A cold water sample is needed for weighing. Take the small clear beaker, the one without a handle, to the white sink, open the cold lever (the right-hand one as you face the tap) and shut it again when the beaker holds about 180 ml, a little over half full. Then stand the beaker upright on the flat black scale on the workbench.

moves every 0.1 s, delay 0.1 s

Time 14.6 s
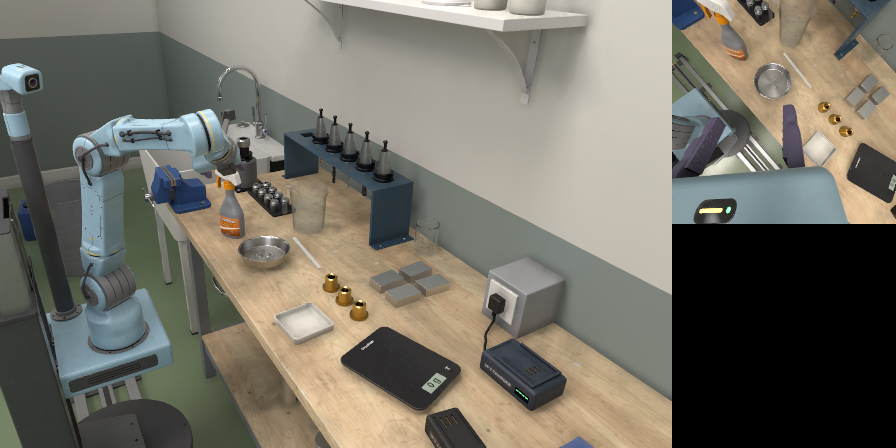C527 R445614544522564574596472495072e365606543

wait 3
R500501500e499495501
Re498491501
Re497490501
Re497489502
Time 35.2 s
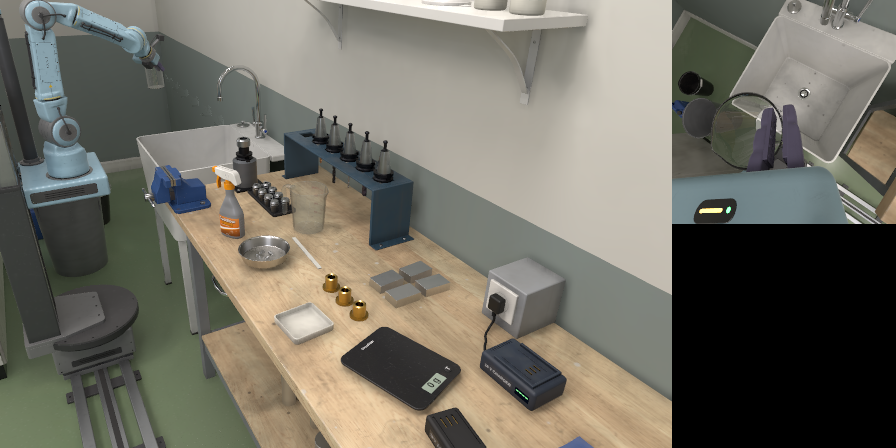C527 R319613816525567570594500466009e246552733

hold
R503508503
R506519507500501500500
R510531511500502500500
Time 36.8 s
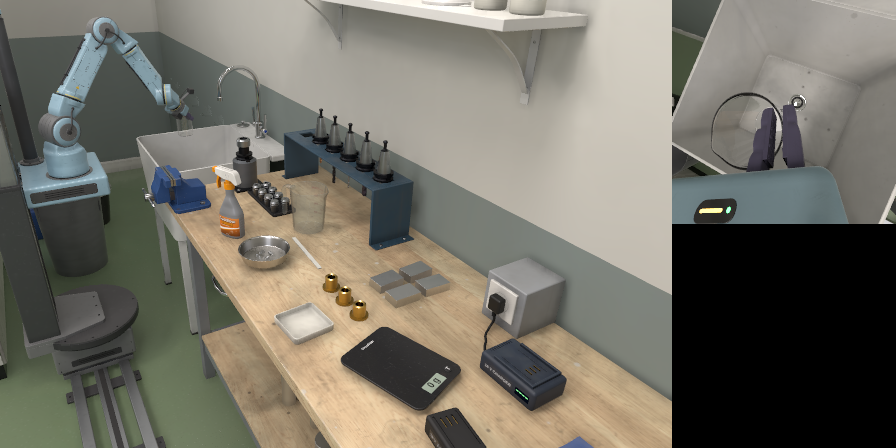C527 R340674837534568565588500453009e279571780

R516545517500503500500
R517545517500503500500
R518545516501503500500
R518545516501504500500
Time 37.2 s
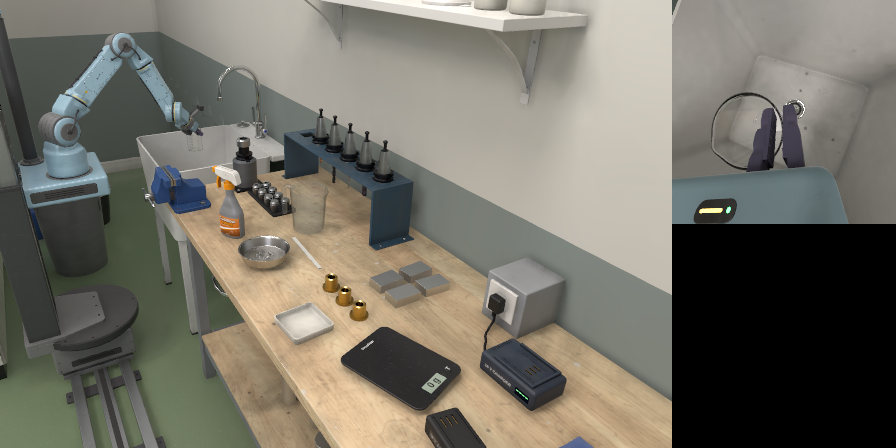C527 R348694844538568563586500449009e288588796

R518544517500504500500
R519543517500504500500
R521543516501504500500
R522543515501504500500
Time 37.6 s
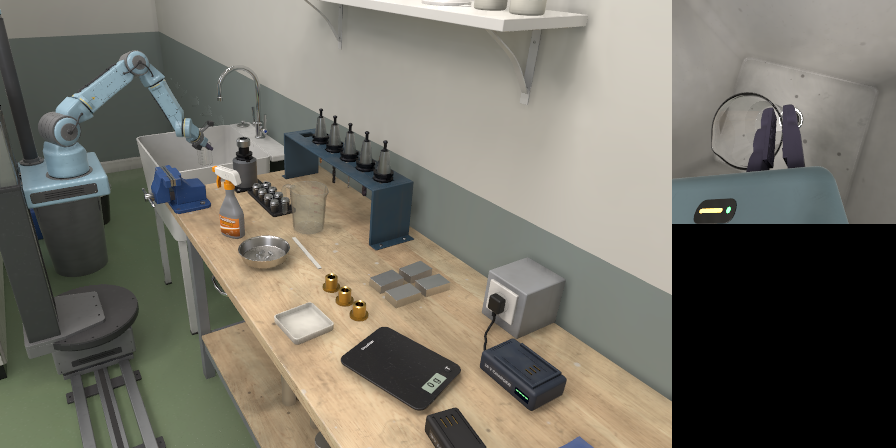C527 R357714851541568561583500444009e294607807

R523543515500504500500
R523543515500504500500
R522543514501504500500
R520544513501504500500
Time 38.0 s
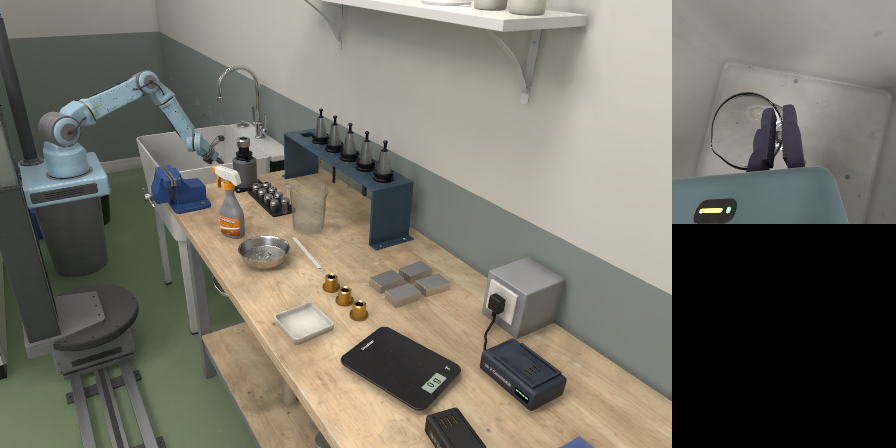C527 R367733857545568558579500439009e301628813

R518545512500503500500
R513546509
R508546505501501500500
R504538503
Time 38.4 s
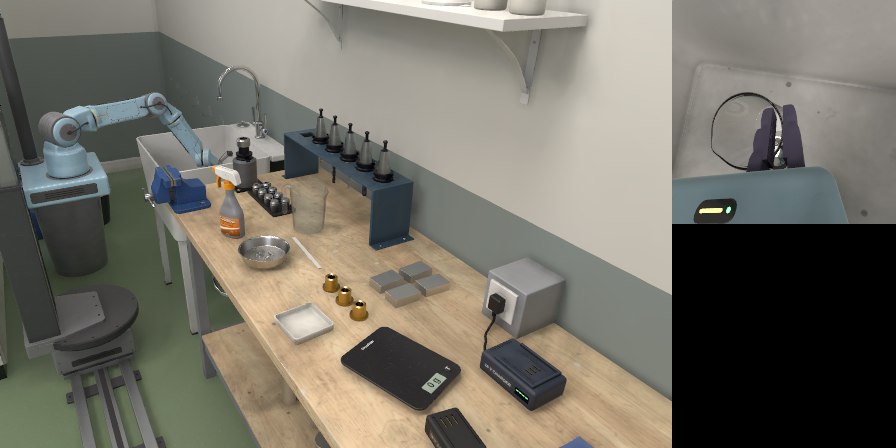C527 R374754861547568556577500436009e305651813

R502529502
R501519502
R500511501
R500504500
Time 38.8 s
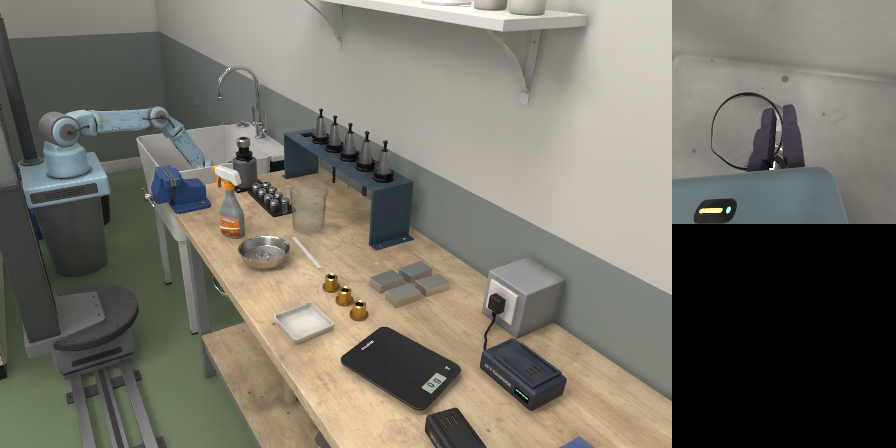C527 R375765862548568556576500435009e306665812

hold
hold
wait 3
R500502500
R500504500
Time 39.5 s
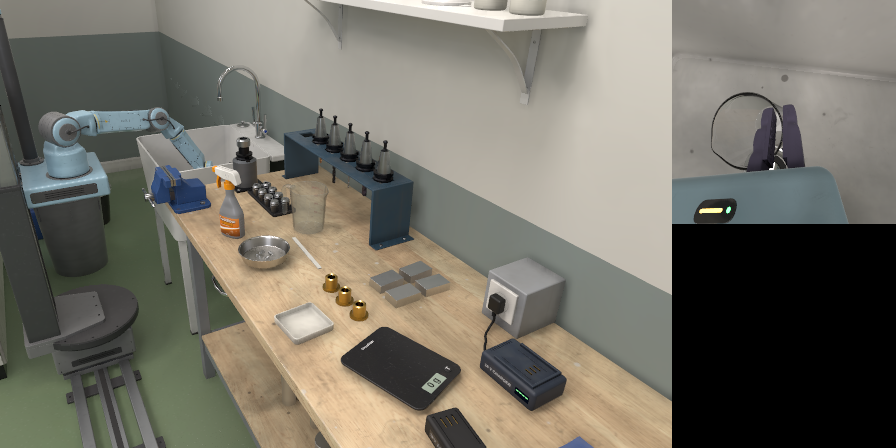C527 R375766862548568556576500435009e307667811

R500500500
hold
hold
hold
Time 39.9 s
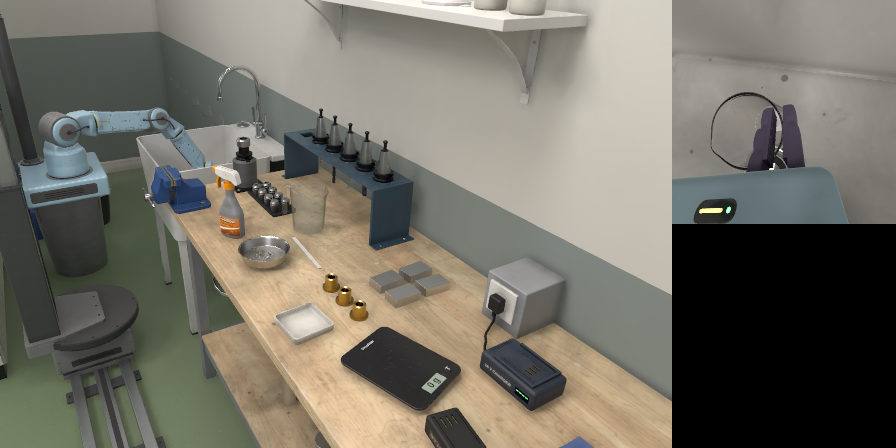C527 R375766862547568556576500435009e307667811

hold
hold
R500500500500500500518
hold
hold
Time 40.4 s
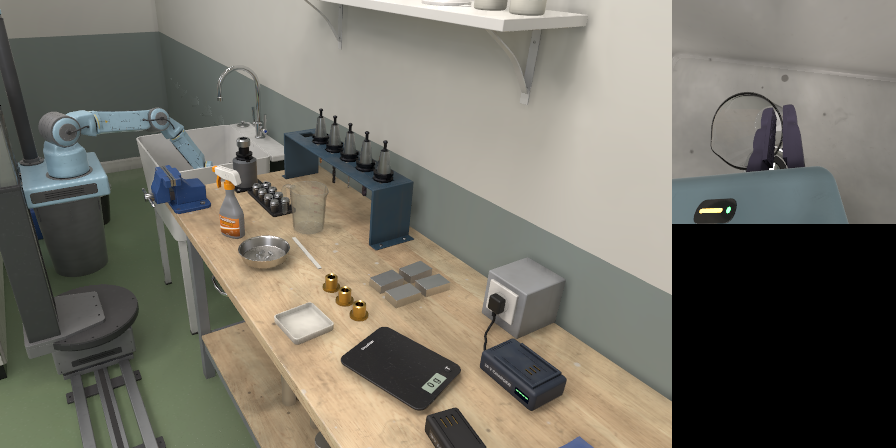C527 R375766862547568556576500435012e307667811

hold
hold
R500492500
R501482500500500500503
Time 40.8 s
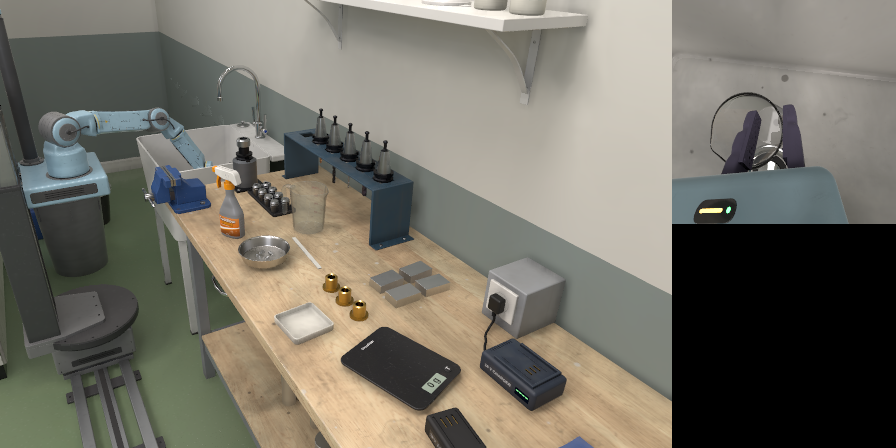C527 R375766862547568556576500435027e307667811

R503469499501500499500
R505460498502500499500
R510452498505499498500
R514449497508499496500
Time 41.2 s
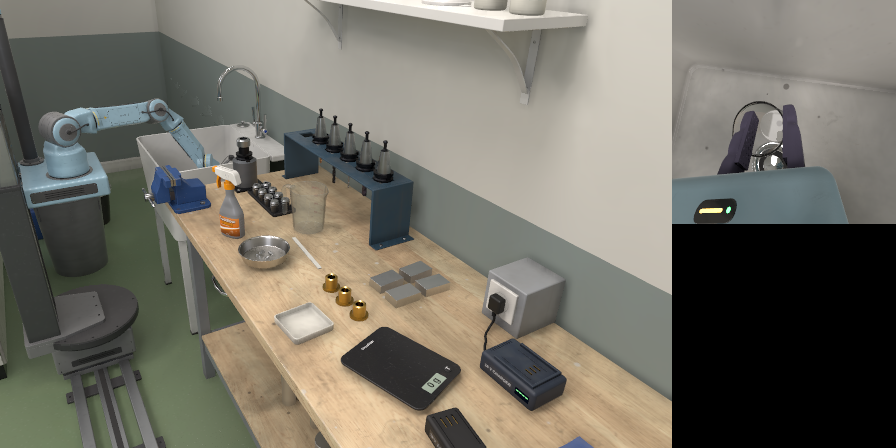C527 R376754861548566557576500436030e307655812

R517447496510499495500
R516447497511498494500
R518447497511498494500
R519448499510498495500
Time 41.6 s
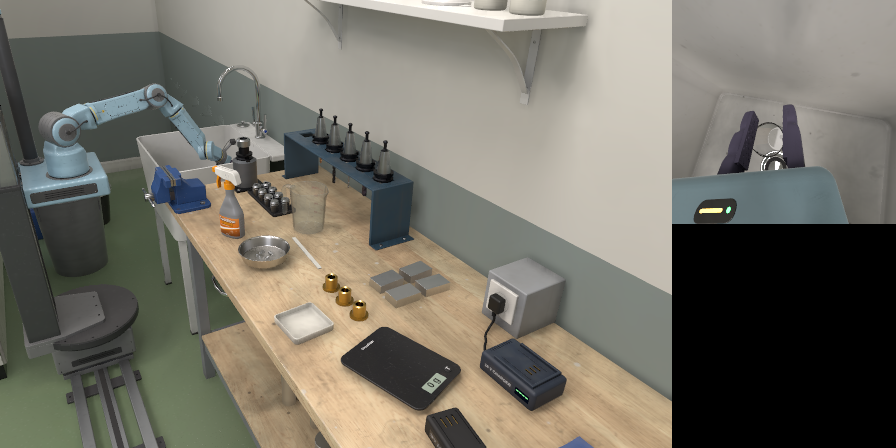C527 R383730859552553567578503437030e308639810

R521448500510498495500
R522449501511498494500
R525451504510499494500
R528452507510499495500
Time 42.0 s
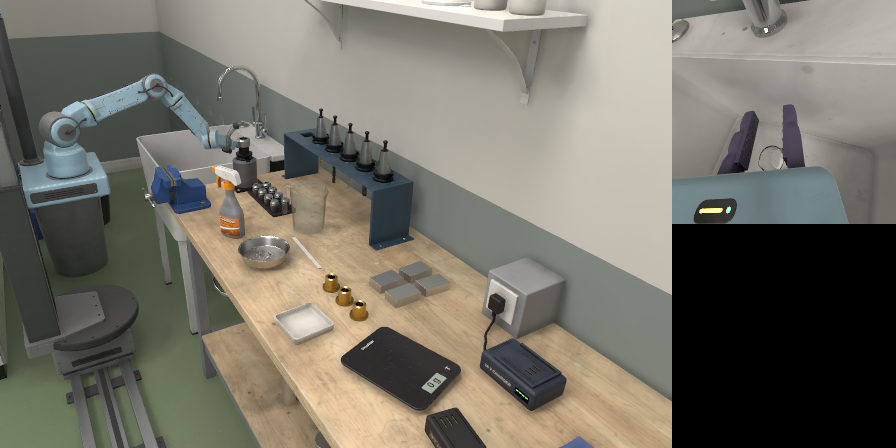C527 R392707859554538576580506440030e312629804

R532455509510498495500e511500489
R535459511509499495500
R531467513507499496500
R527471511507499497500
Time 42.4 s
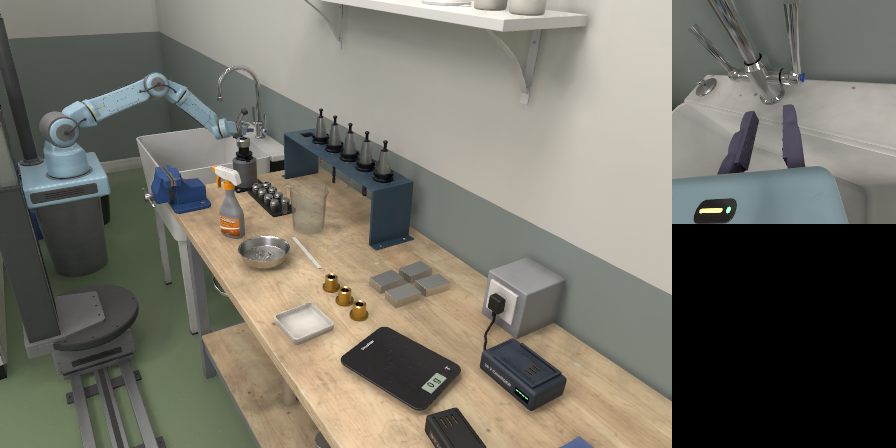C527 R405688862555523581582507443030e316628798

R518480507505499498500
R511489504503500498500
R505495502
hold
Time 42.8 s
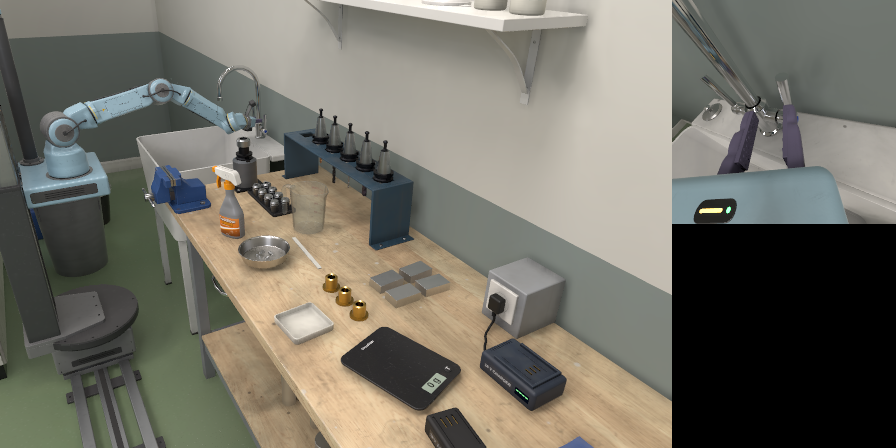C527 R414678865554514583583508444030e320632795

hold
R500500500
hold
R506501502503500498500
R513503505508501495496
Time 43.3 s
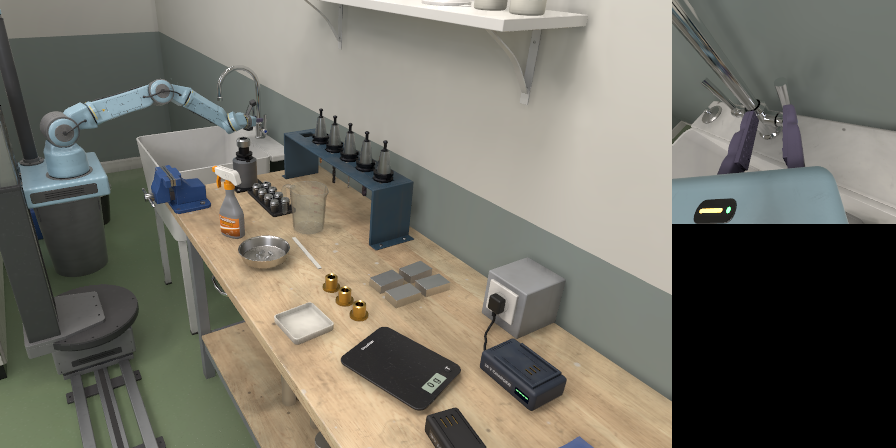C527 R414678865555514583582508444030e321632795

R516505509508501495500
R514502515505500497494
R511499515
R507500511501500499492
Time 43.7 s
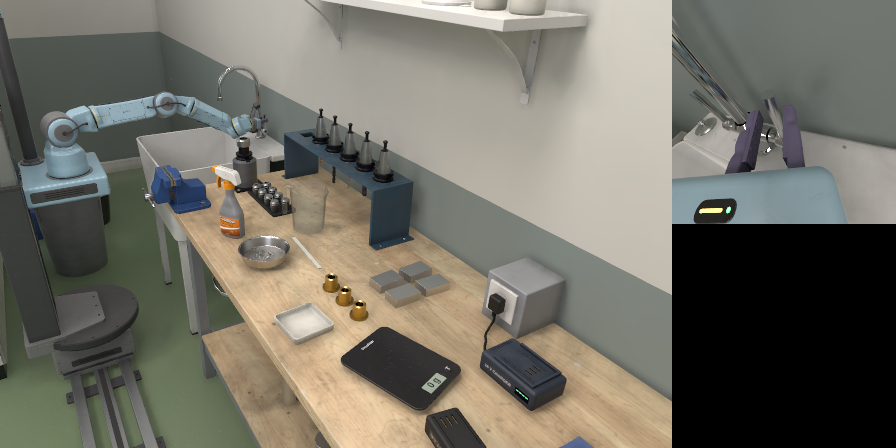C527 R421679869556503583583508444024e325647793

R502499507
R499500503
hold
hold
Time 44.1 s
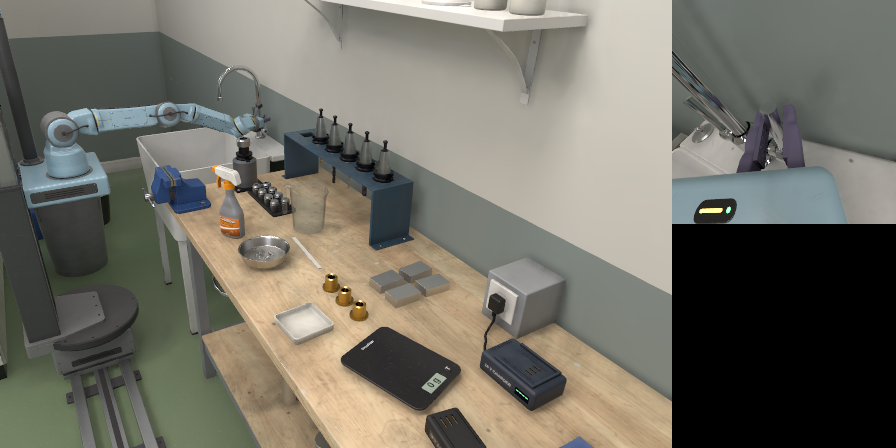C527 R422679873556502583583508444016e326654792

hold
R500500501500500500484
hold
hold
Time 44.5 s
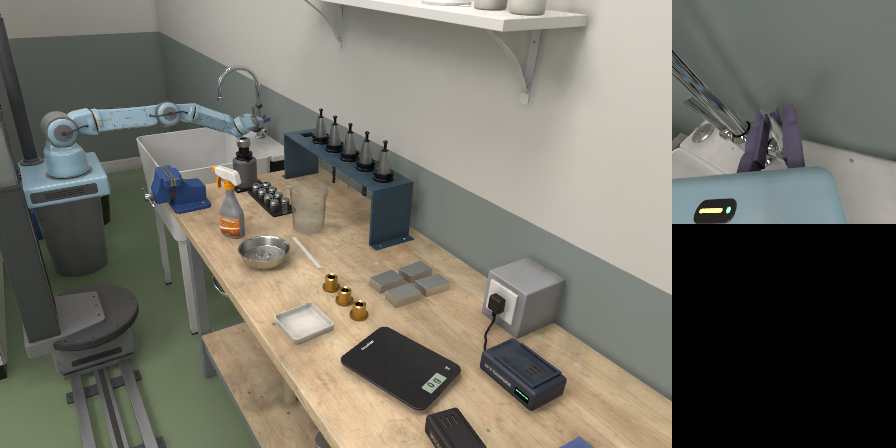C527 R422679873556502583583508444016e326655792

hold
hold
hold
hold
hold
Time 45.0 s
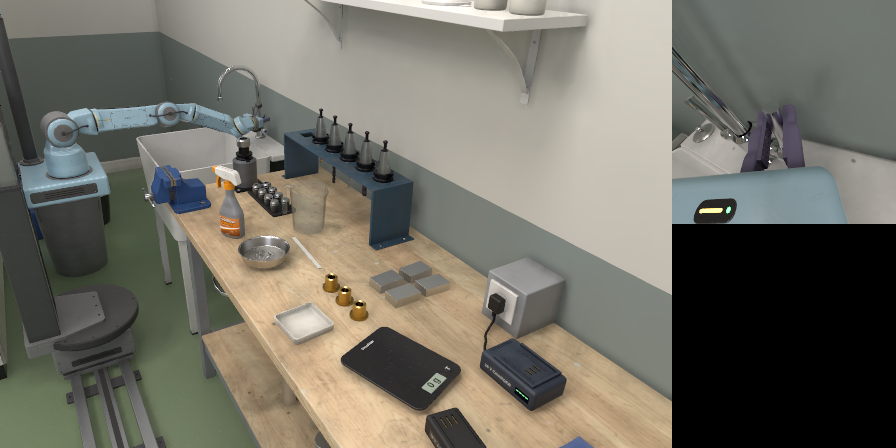C527 R422679873556502583583508444013e326655792

R501500499
hold
R500500498499500498500
R496500496497500495500
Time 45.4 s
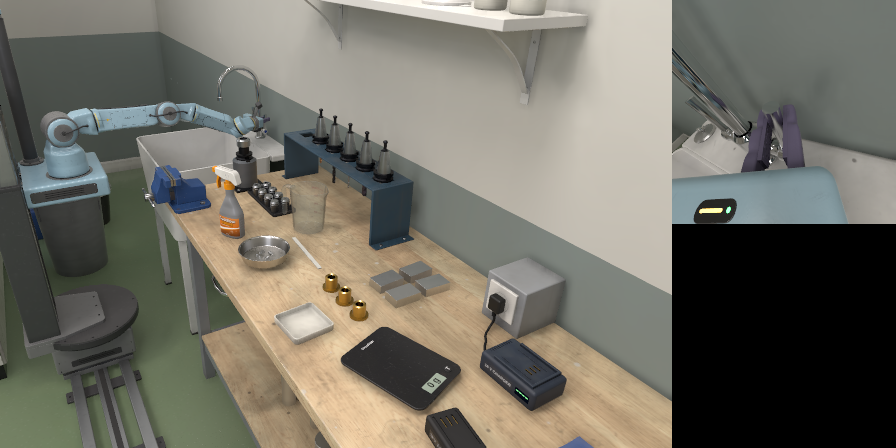C527 R422679873556502583583509445013e326654792

R491501493494500492500
R487503490492500489500
R485505489490501487500
R485508489490502486500
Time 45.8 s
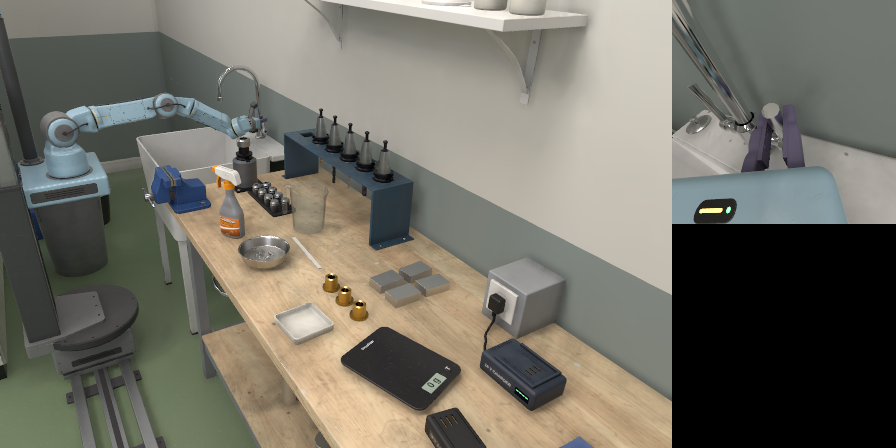C527 R418679871557501582582496444013e324646794

R486509490491504487500e484486516
R489510492491505489500e484490515
R492508494493505491500
R496505497495503494500
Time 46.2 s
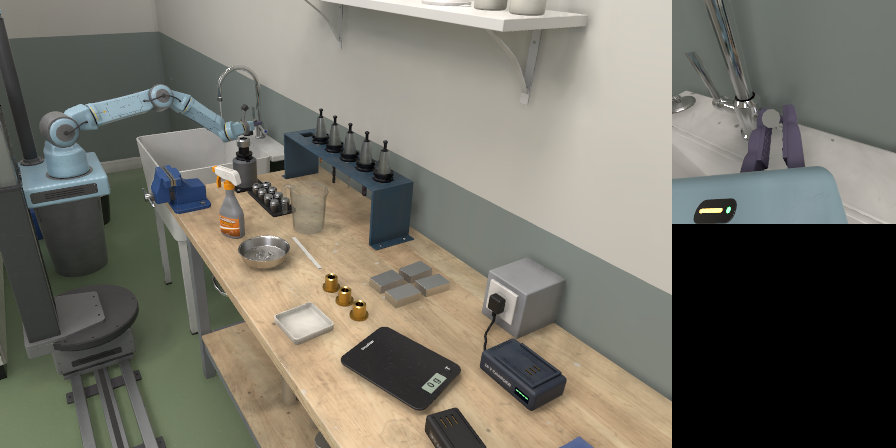C527 R413682867561500579577478441013e318640800

hold
hold
hold
hold
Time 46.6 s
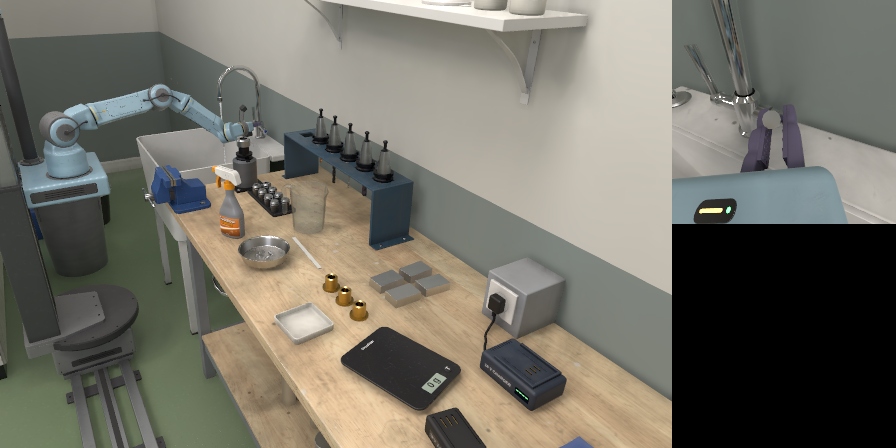C527 R412683867561500579577475441013e317639801

hold
hold
hold
hold
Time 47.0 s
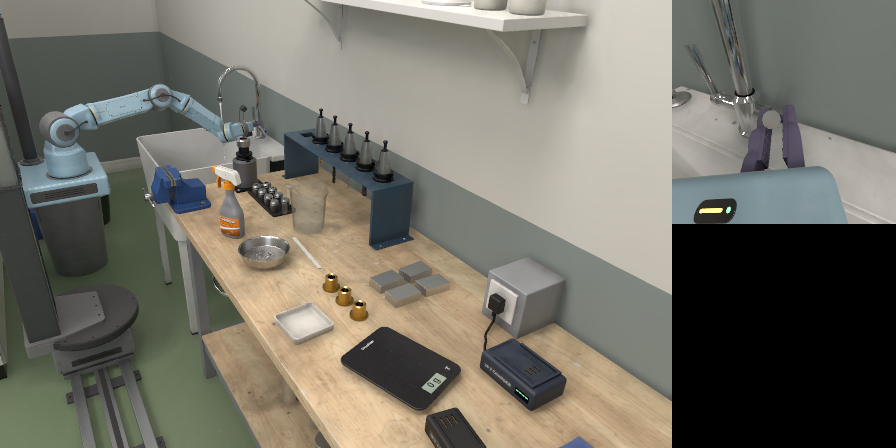C527 R412683867561499579576475441013e317639801

hold
hold
hold
hold
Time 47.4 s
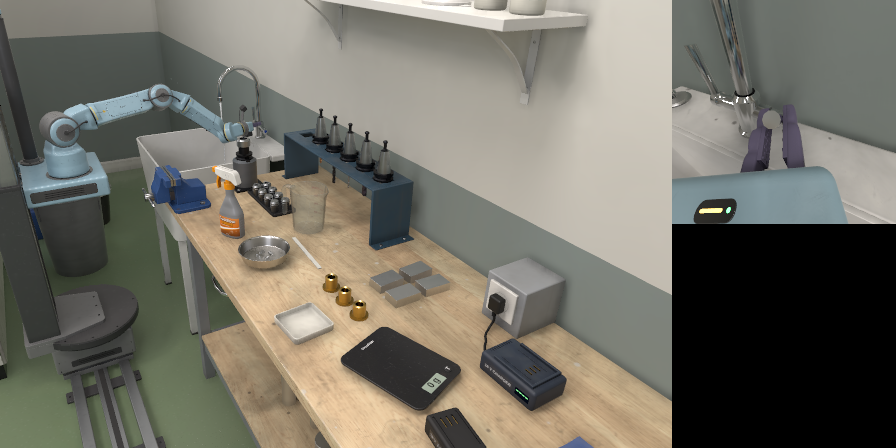C527 R412683867561499579576475441013e317639801

hold
hold
hold
hold
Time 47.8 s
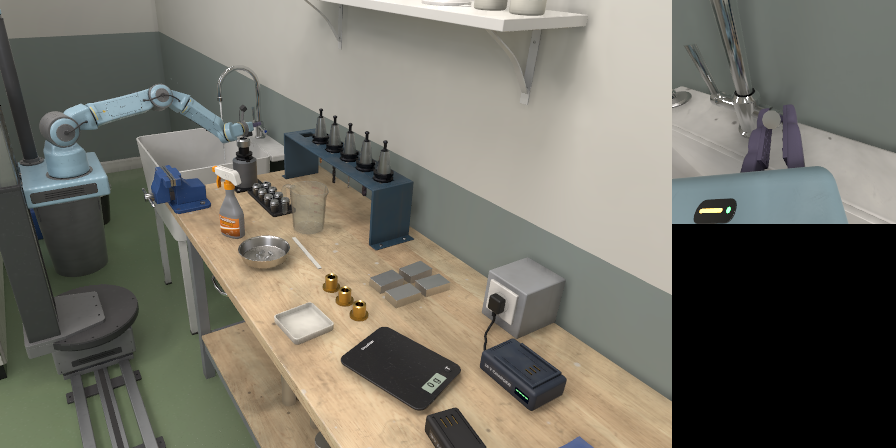C527 R412683867561499579576475441013e317639801

hold
hold
hold
hold
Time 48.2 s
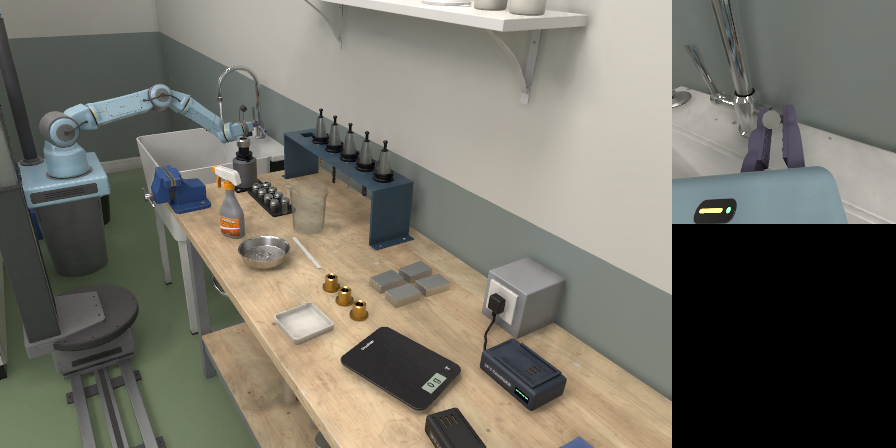C527 R412683867561500579576475441013e317639801

hold
hold
hold
hold
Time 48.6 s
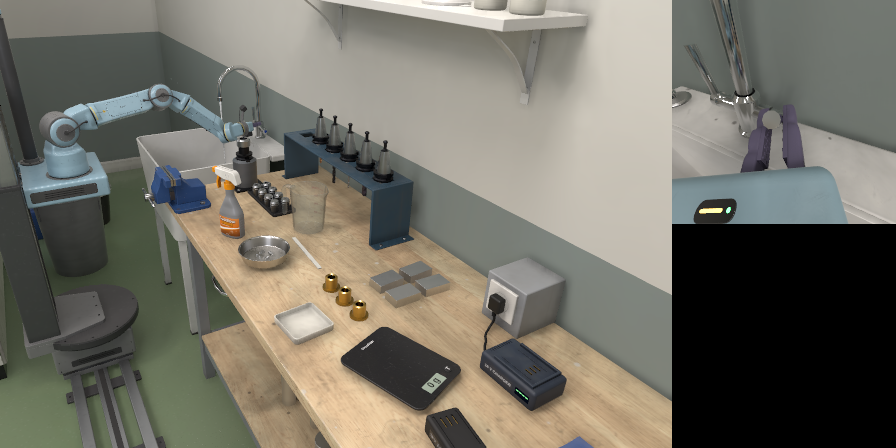C527 R412683867561500579576475441013e317639801

hold
hold
hold
hold
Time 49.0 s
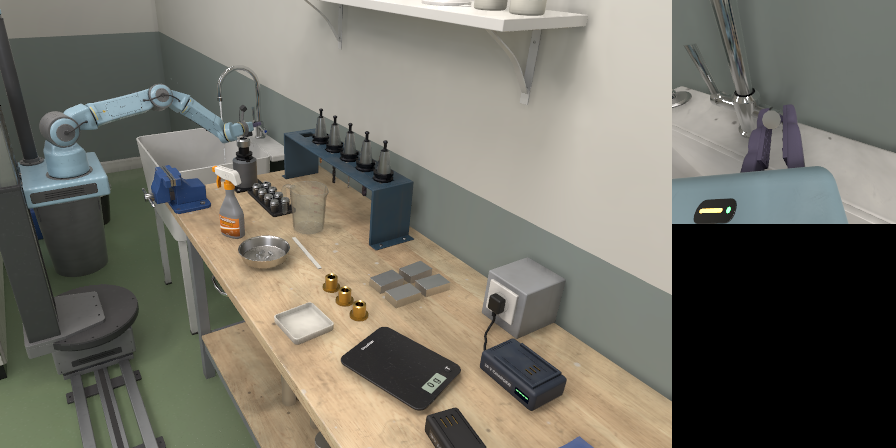C527 R412683866561500579576475441013e317639801

hold
hold
hold
hold
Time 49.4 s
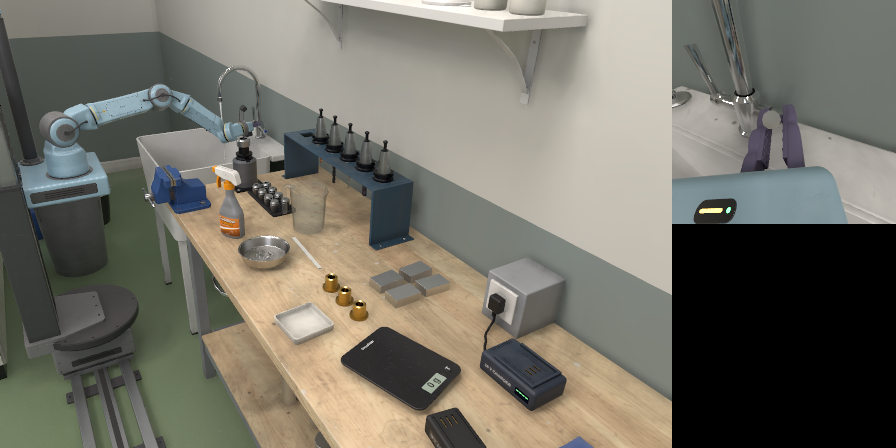C527 R412683866561500579576475441013e317639801

hold
hold
hold
hold
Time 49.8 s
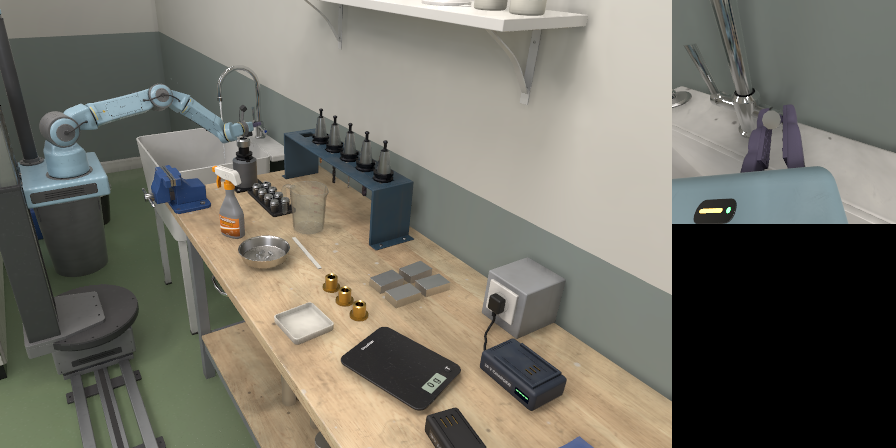C527 R412683866561500579576475441013e317639801

hold
hold
hold
hold
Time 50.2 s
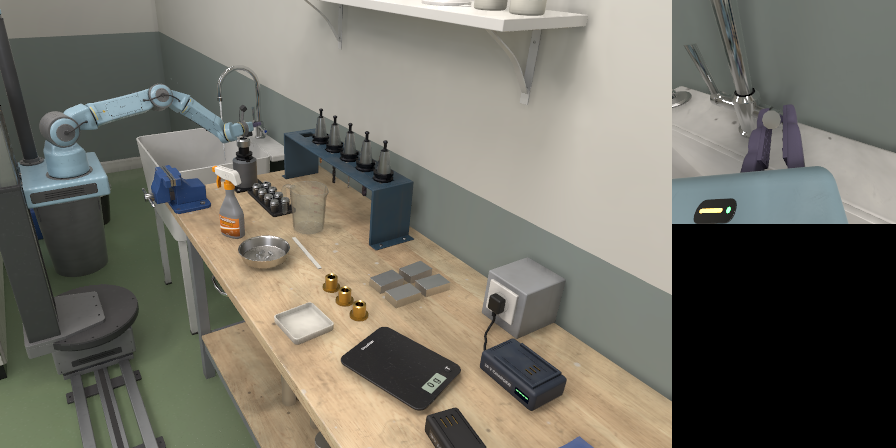C527 R412683866561500579576475441013e317639801

R499501500498501499500
R500500501498501500500
R504497503500499503500
R508494506503497506500
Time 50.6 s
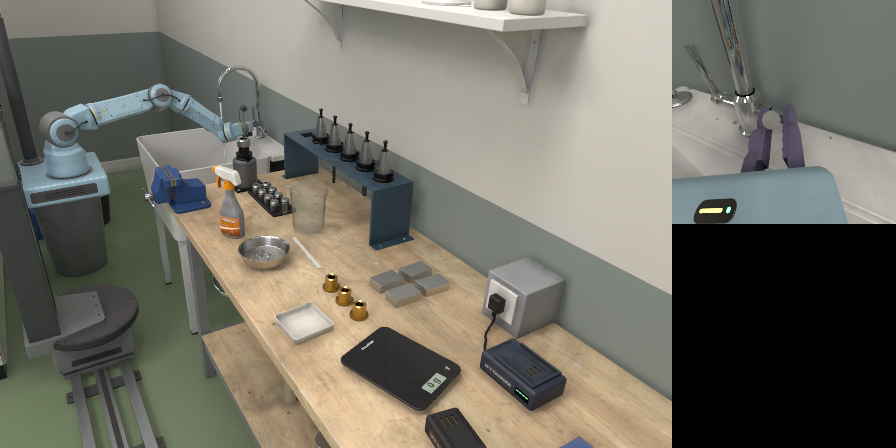C527 R412683867561501580577476441013e317639801

R514490510506497510500
R518490512508497512500
R520492513509498512500
R519494512509501510500
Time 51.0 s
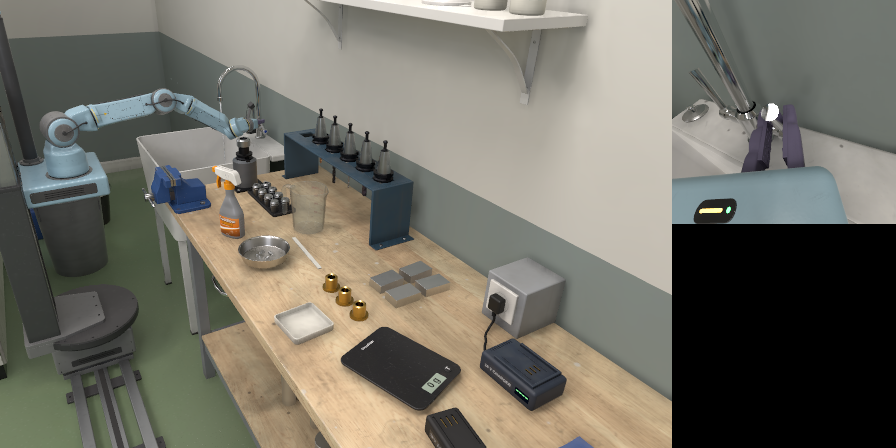C527 R417680870555504584584495445013e322642796

R517497510507503508500
R514498507505503506500
R509499504503502503500
R507499502
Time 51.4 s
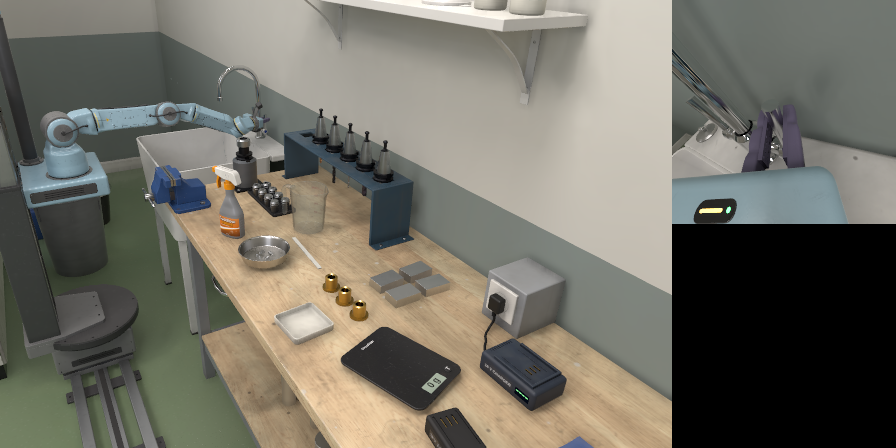C527 R422679873555503583583511445012e326654792

R507499502501502501500
hold
hold
R502502500500500500500
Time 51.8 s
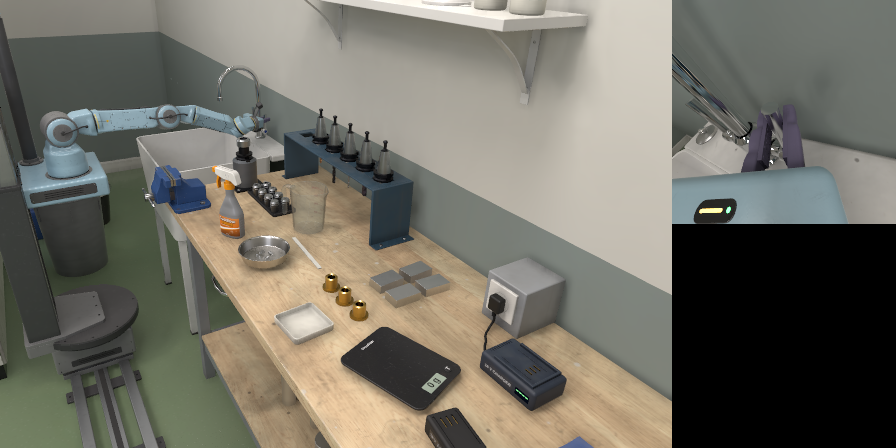C527 R422679874556502583582511445013e326657791

hold
R502502500
hold
R501501500500500500500
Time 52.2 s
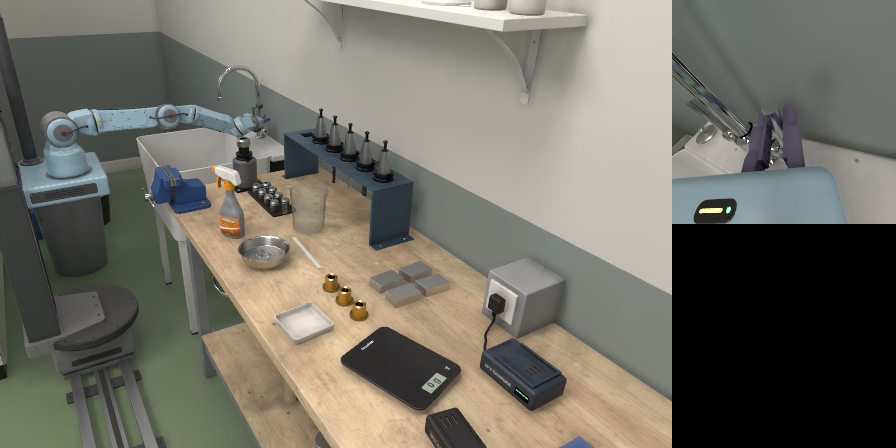C527 R422679874555502583583511445013e326657791

hold
hold
hold
R500500500
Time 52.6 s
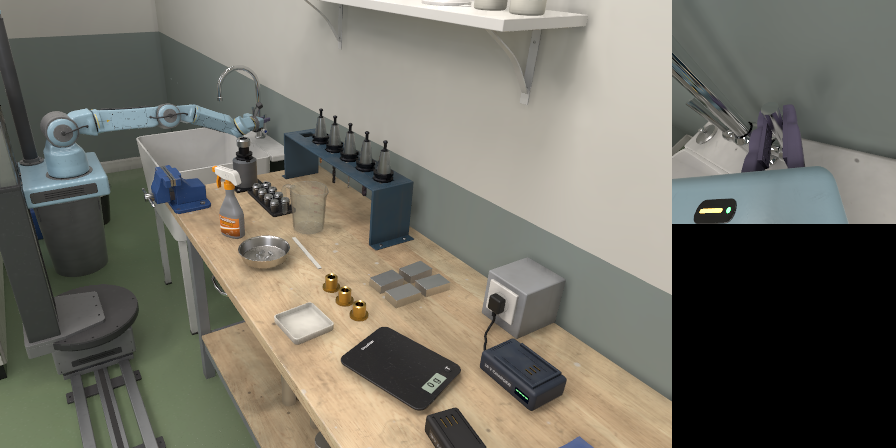C527 R422679874555502583583511445013e326656791

hold
hold
hold
hold
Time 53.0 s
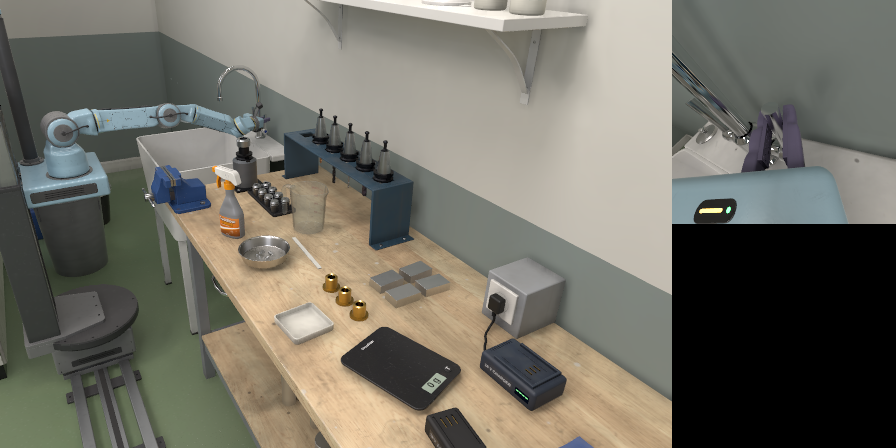C527 R422679874555502583583511445013e326656791

R500500500500500500512
hold
hold
hold
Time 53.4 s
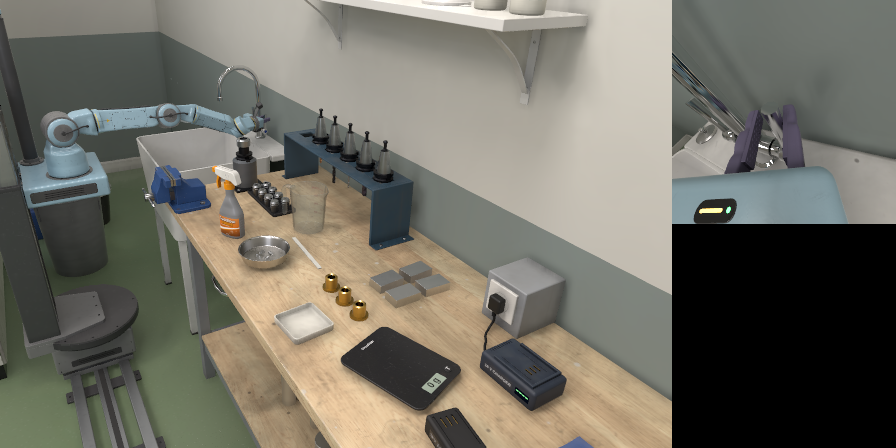C527 R422679874555502583583511445025e326656791

R500500497500501501500
R498500489
R494500482500501501505
R487503479499500501500
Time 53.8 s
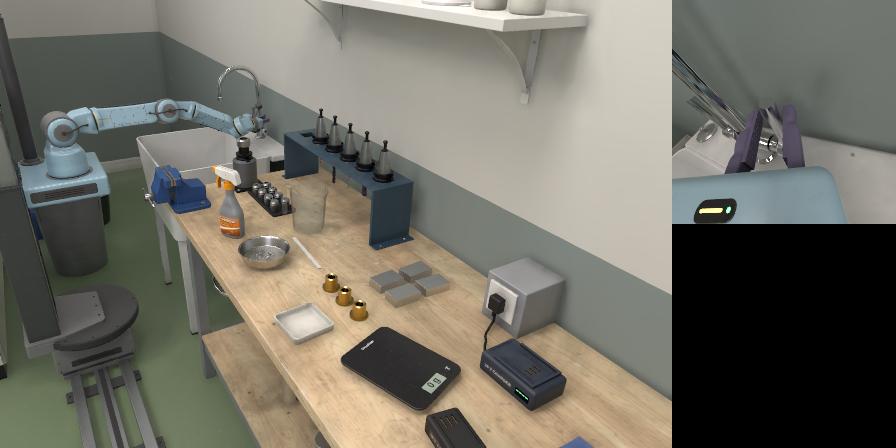C527 R421679870556502583582512444025e326651792

R481507480498500501500
R475517482494499502500
R469528485490498504500
R466535487488497505500
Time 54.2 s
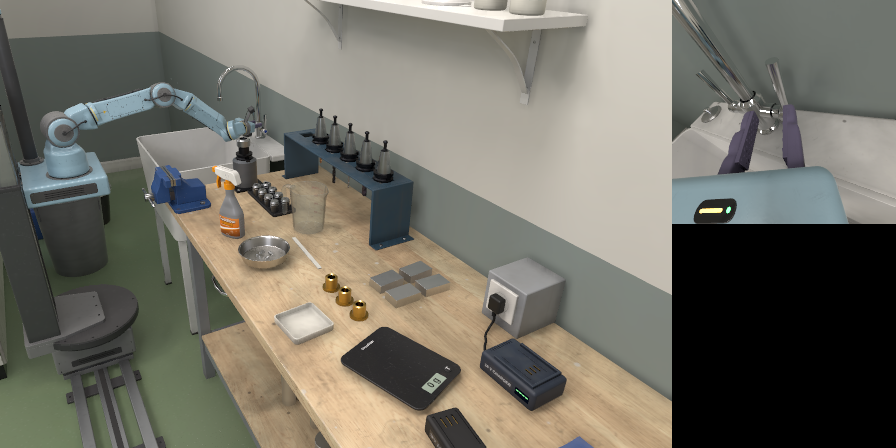C527 R412685862555509583582511444030e322635793

R464538488487497505500e486486511
R466540490486498506500e486491512
R467543493485498507500e488496511
R471544496485497506500e491503510
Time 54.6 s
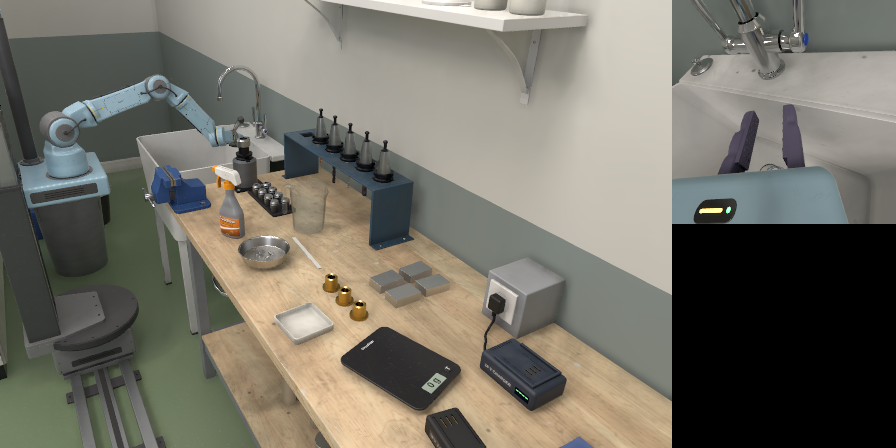C527 R397701858551530581583507445030e317628798

R472545499484496506500e492508511
R475545502484497507500
R477544504484497507500
R478544505484497507500
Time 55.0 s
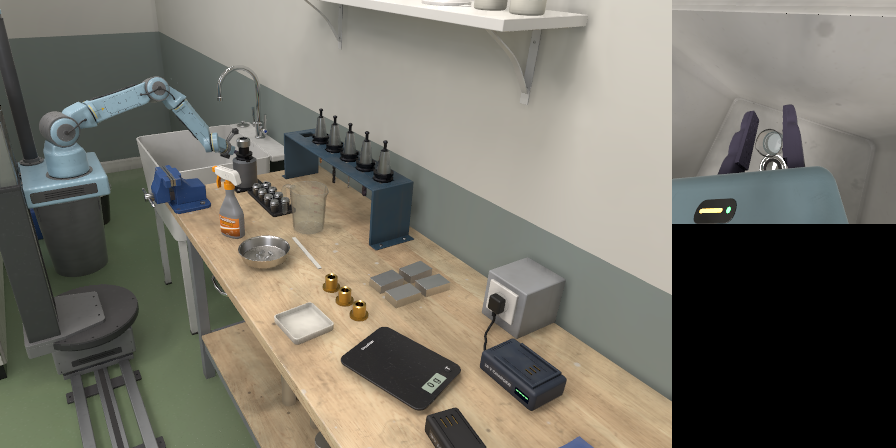C527 R385721858543553573585504448030e314631802

R479544505484497506500
R481545505485497506500
R484547503486498506500
R491540501489499504500
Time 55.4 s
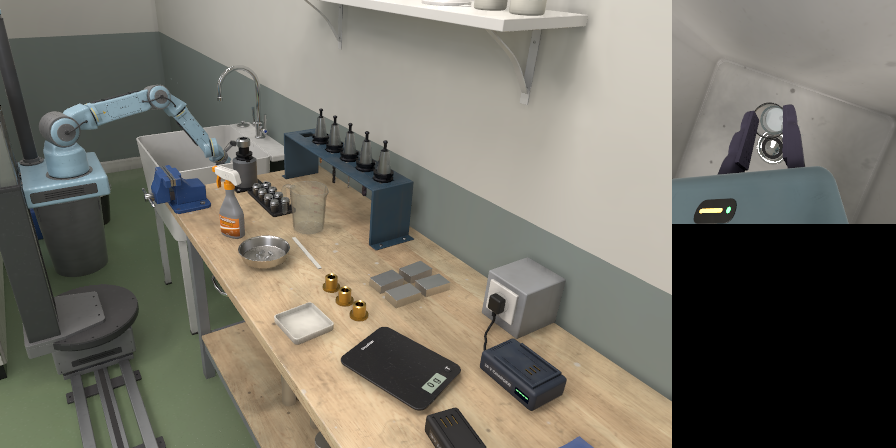C527 R376741861533572561587501451030e313640806

R496533500493499503500
R499522500496499502500
R500513499
R500506500
